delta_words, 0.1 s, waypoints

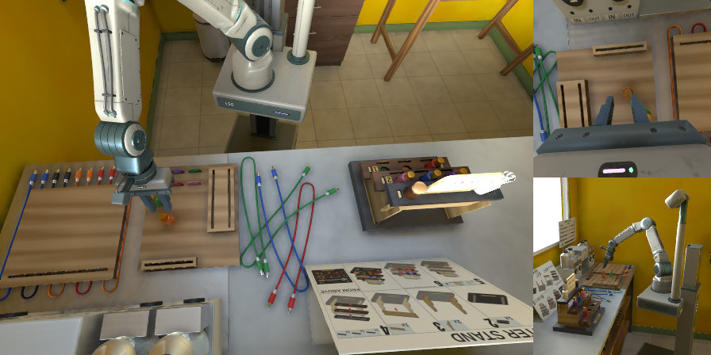R -275 608 178, 2 94 -34, -100 0 -7, 30. Base. Camera 740, 1 92 40, 100 -1 0

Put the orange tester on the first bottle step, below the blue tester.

R left 13 down 7 near 7 tipaway 0 B500500501
